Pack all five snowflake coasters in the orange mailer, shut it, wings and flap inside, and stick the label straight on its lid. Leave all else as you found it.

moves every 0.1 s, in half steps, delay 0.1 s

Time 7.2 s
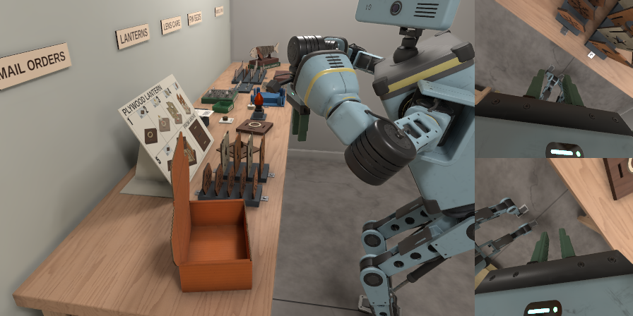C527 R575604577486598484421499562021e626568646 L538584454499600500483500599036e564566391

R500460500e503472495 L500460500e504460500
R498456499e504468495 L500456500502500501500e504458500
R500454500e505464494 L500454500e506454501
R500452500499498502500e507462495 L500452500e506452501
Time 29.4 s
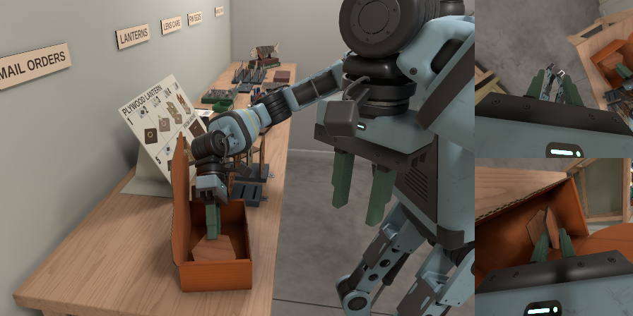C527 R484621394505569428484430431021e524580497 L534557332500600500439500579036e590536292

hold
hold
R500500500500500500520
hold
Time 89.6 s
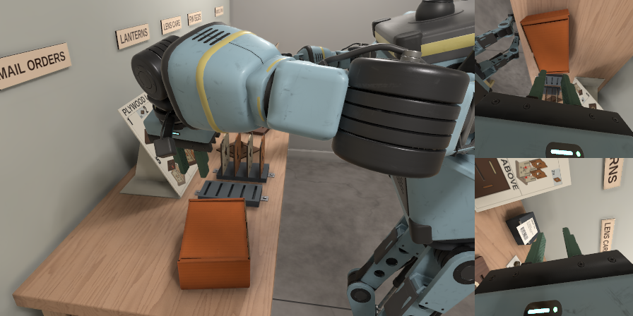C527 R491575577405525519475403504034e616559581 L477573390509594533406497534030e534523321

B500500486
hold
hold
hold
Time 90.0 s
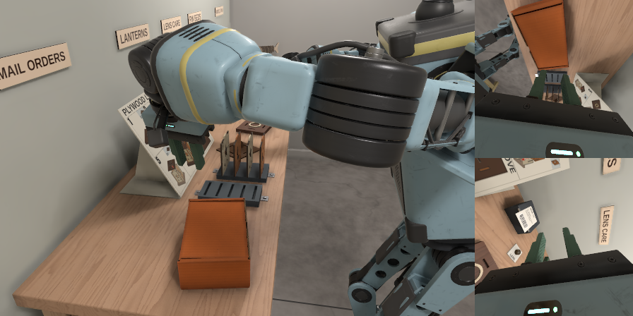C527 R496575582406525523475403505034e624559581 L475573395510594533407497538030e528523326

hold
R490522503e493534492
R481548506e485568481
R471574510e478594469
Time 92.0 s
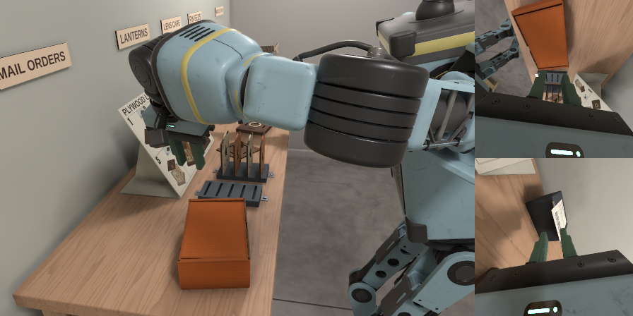C527 R476616588406526524475404507024e603596560 L475573395510594533407497538030e528523326

R466500508e460496486
R472504507500500500480e466496489
R482498505
hold
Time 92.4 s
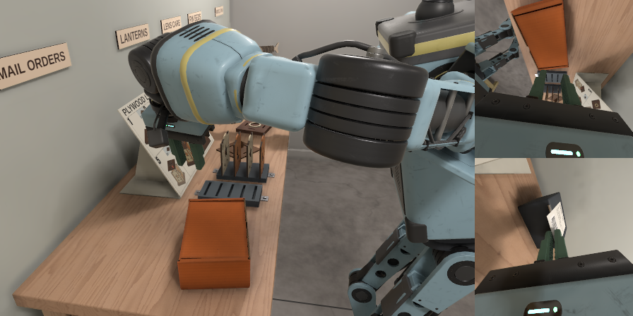C527 R469616590406526524475403506002e595595557 L475573395510594533407497538030e528523326

hold
hold
hold
hold
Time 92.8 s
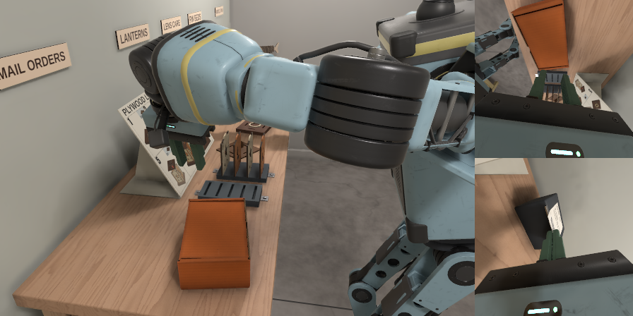C527 R469615590406524524476403505000e594595557 L476573395510594533407497538030e528523326

hold
R498512501
R500500500
R502486499
R503470498
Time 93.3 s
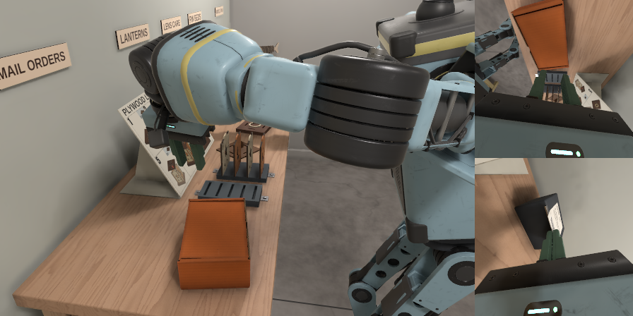C527 R469615590406525524476403505000e594596557 L476573395510594533407497538030e528523326

R511458499
R517452497499500498500
R524444493499498498500
R541428488500494500500
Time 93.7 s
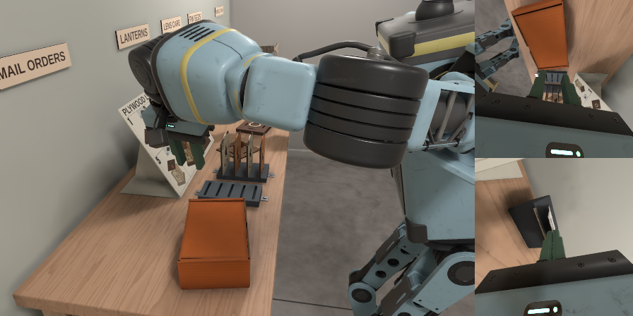C527 R470607589407526524475404507000e597594559 L476573395510594533407497538030e528523326

R561416481502490499500
R573408474502484499500
R577406461501480497500
R565418428502472496500
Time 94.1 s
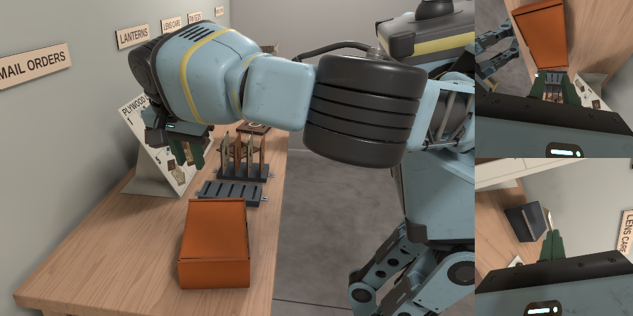C527 R482589585405527518474404504000e610588568 L475573395510594533407497538030e528523326

R545434398502464496500
R523460374502460496500
R502480363502458496500
R492494357502458496500
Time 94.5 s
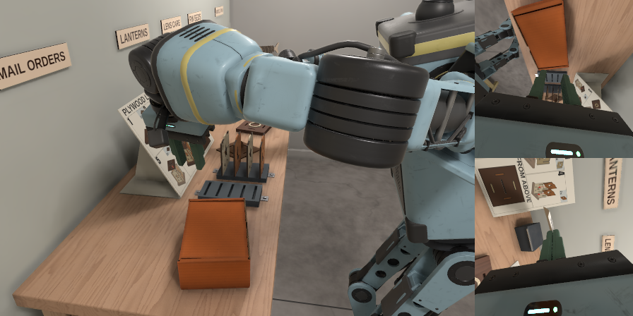C527 R492574565404529496471404496000e619575576 L476573395510594533407497538030e528523326

R489496356502458496500
R490498358502458496500
R490498358503458498500
R492498357503458498500
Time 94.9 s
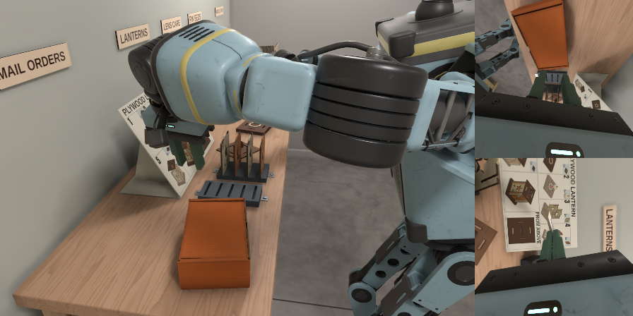C527 R490574535411533468471406485000e610577574 L475573395510594533407497538030e528523326

R493498363502458496500
R494498381502464496500
R495498406502472496500
R497500435501480497500
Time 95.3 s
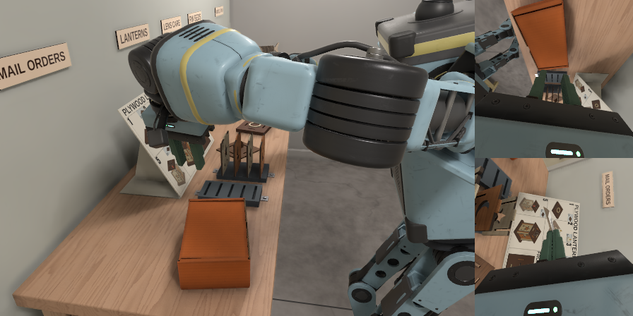C527 R488573506425536444475407475000e595580568 L475573395510594533407497538030e528523326

R498500453502486499500
R498498444502484499500
R496498424502478499500
R494500397502470496500
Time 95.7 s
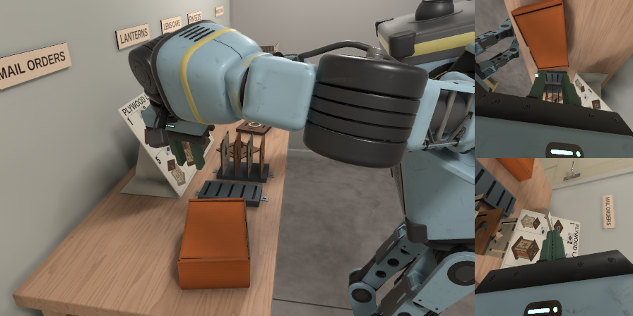C527 R488573492434537435477407470000e586581563 L476573395510594533407497538030e528523326

R496500376502462496500
R495498367502460496500
R495498367502460496500
R497496366503460498500
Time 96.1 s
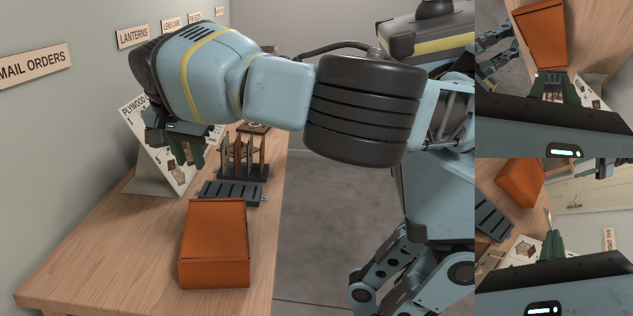C527 R486573467454540421483409463000e570581550 L475573395510594533407497538030e528523326

R497498366503460498500 L502504499500498500500
R495500367504460495500 L509520492500490500500
R495504370504462495500 L516542484500482500500
R498522375502466496500 L524564477500474500500
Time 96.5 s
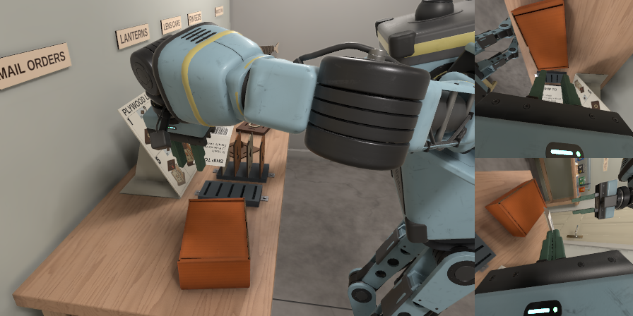C527 R485573438481543412493410457000e553577528 L476575394509594533406497535030e529524324

R498546384501470497500 L531578473500466500500
R499574413502482499500 L533582472500464500500
R499586445 L531574473502466499500
R499578473500500500500 L525560479500474500500e527518475
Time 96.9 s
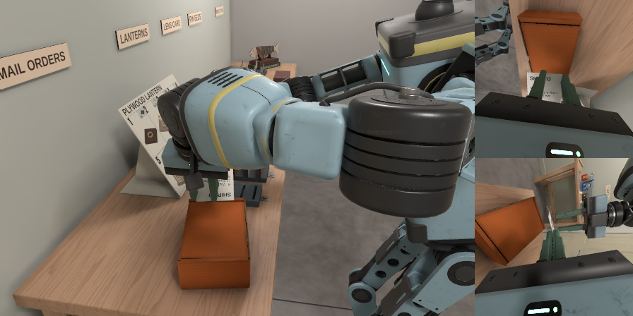C527 R485582413502545411501411455000e546573504 L482590389502594534401497512030e536531316

R498554485 L515540487500482500500
R498526492 L508520493500490500500
hold
hold
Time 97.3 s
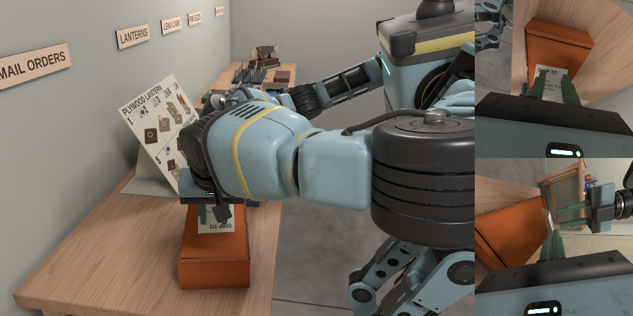C527 R485595408503545411501411455000e548577499 L486600385497594534400498497030e540534312

R501500502
hold
hold
Re493492508
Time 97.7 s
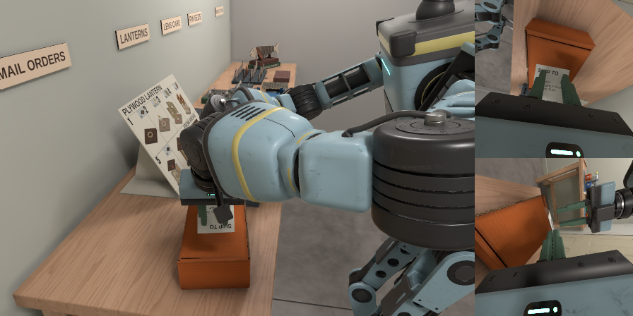C527 R485595409502545411501411455000e548577499 L486600385497594534400498497030e540534312

Re489478518
Re487470521
R500498500e488468519
Re488470516
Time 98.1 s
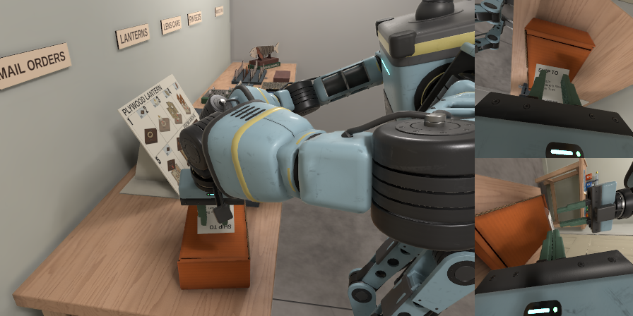C527 R485595409502545411501411455000e546573502 L486600385497594534400498497030e540534312

R502500499e489468513
Re490468510
R500502500e491468508
Re493478504
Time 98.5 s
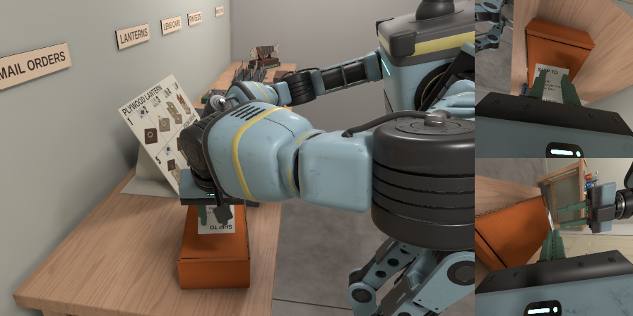C527 R485595408502545411501411455000e544566505 L486600385497594534400498497030e540534312

hold
hold
hold
R496522509504500500500 L498516513
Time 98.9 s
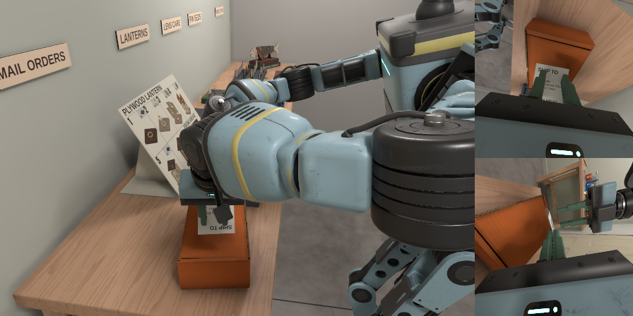C527 R485595409502545411501411455000e543564506 L486600385497594534400498497030e540534312

R493544516506500499500 L497532523
R494552517504500500500 L495540528
R495548515505500501500 L495540528501500502500
R497542511 L497538523
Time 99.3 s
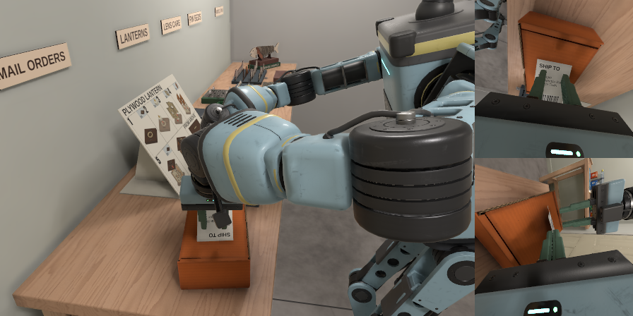C527 R484604412502548412501412452000e544566505 L485607390497594534400498497030e537535314

R499534505503500501500 L497534515
R499522503 L498530508
L499524503
L500514500
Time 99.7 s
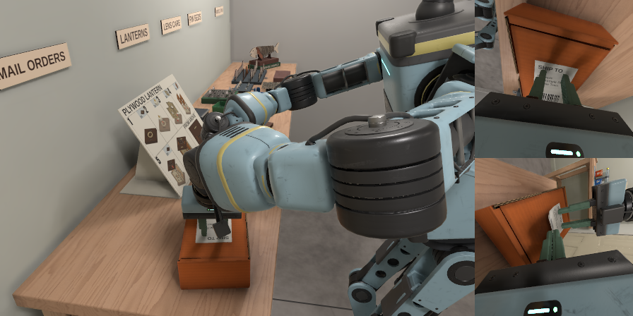C527 R483610413502550413501413450000e545569503 L484614393496594534400497497030e533537318

hold
hold
R500498500501500497510
R500498500501500497513 L500506500
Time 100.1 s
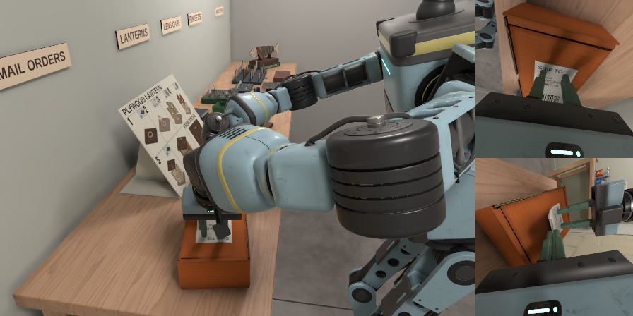C527 R484610413502550413502413450002e545569503 L484614393497594534400497497030e533537318

R498496501
hold
hold
R499498503
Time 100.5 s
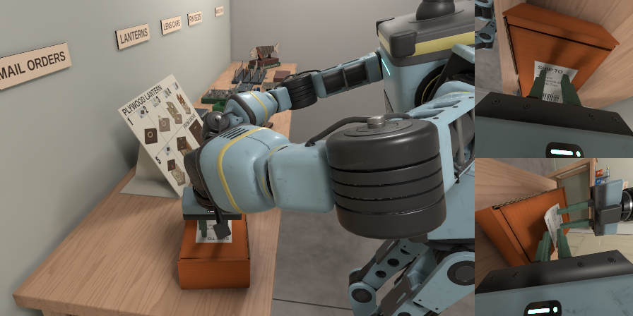C527 R484609413502550414501413450013e545569503 L484614393496594534400497497030e533537318

R499498519
R499496538
R497486555
R497472564500500500504
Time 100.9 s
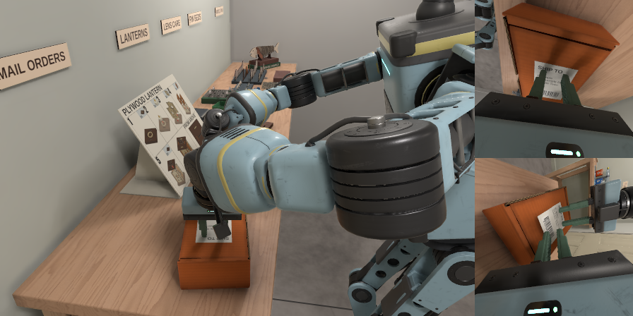C527 R484608418502550414501414450013e545569507 L484614393496594534400497497030e533537318

R499454572
R508438574500498500519e507464577 L500504500
R523428568 L500498504e496492505
R537428557500498500528 L500490509
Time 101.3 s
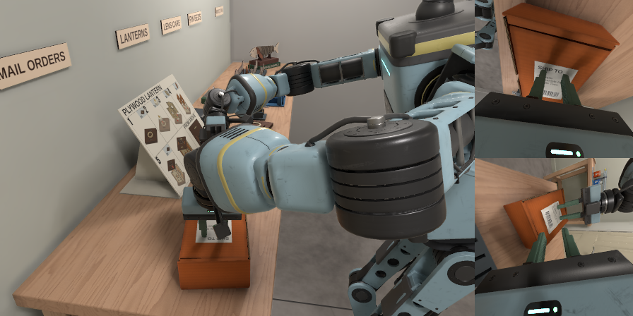C527 R485597434502550414501414450036e546564522 L484614393496594534400497497030e533537318

R547428547 L500488528
R554430538499500498530 L500492541
R554434534 L499500539
R548440532500498500517 L498508529
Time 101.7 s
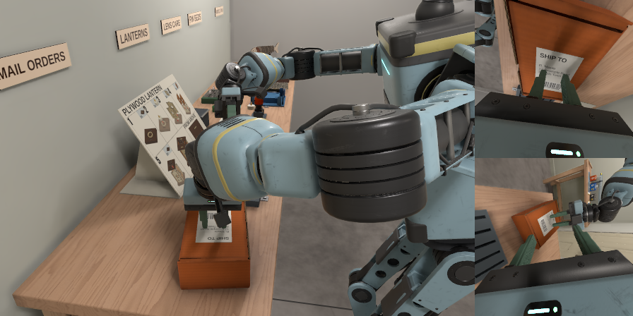C527 R495582444502550413501413450079e552556539 L484612400496594534400497497030e530535321

R537452525 L497512515
R525468516e515476526 L499512505
R514484508e508484514
Re502496503
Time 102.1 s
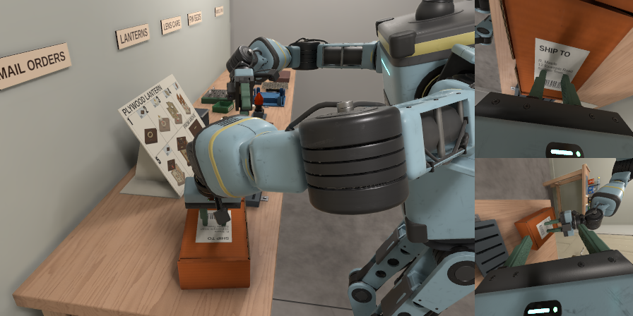C527 R502572448502550413502413450090e556550548 L484614403496594534400497497030e527535324

L499498503
L500490509
L500488528
L499492542
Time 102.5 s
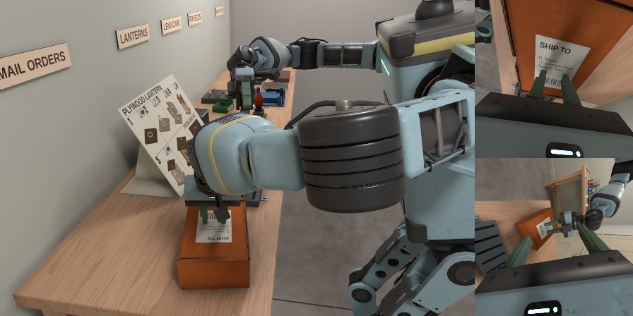C527 R502572448502550413501413450090e557549549 L484613404496594534400497497030e527535324

L499502539
L498508529e483494523
L499512514
L500512504
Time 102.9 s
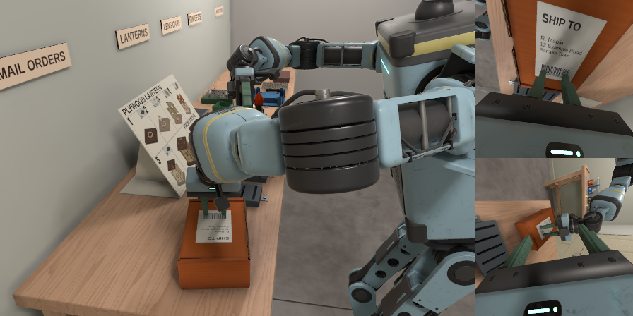C527 R502572449502550413502413450090e557549549 L484613412497594534400497497030e522534330

hold
hold
hold
L500484500
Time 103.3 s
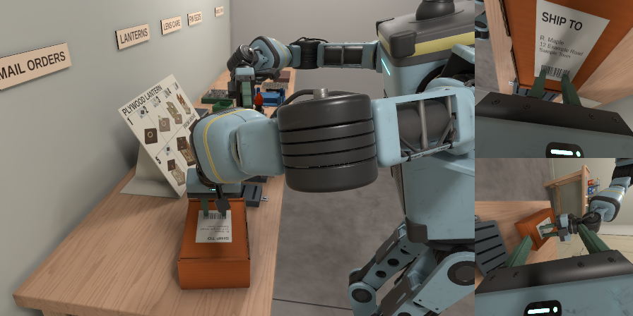C527 R503572448502550413502413450090e557549549 L484614412496594534400497497030e522534331

L502462496500500500509
L511444482
L523442464500500500519
L533450444
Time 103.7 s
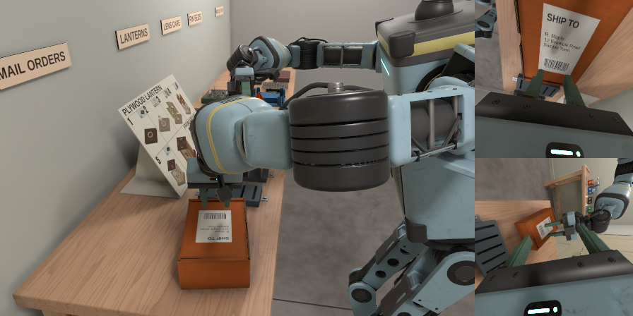C527 R502572449503550413502413450090e557549549 L486605409496594534400497497046e524532328

L539460432499500498517
L543464427
L543464427502502499515
L543468430
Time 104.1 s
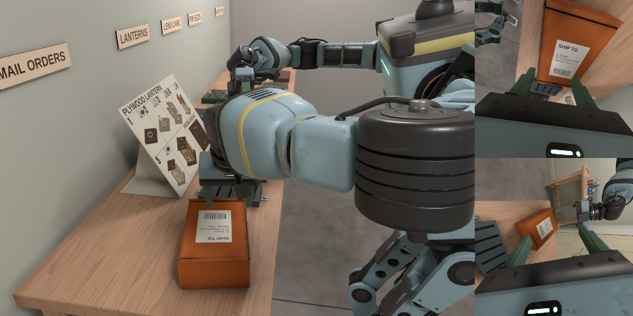C527 R502572448503550413502413450090e557550549 L494596394496594534400497497077e537532314

L539472436499500498507
L530476451
L520484466
L511492482
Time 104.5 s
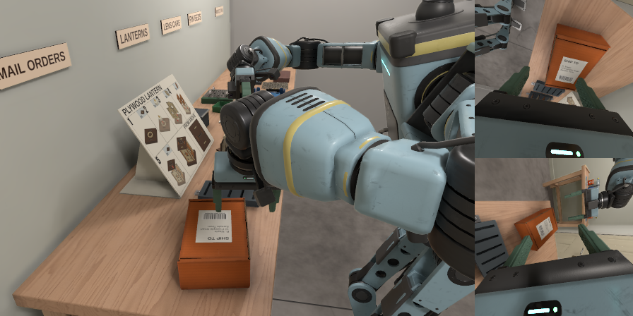C527 R503572448502550413502413450090e557550549 L501590382496594534400497497091e552537304

hold
hold
hold
hold
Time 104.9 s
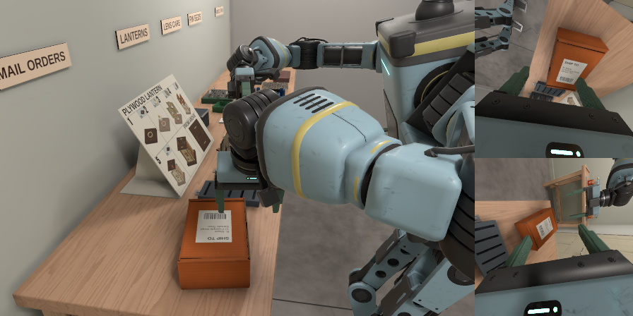C527 R502572448502550413502413450090e557549549 L502589381496594534400497497091e554538303

hold
hold
hold
hold
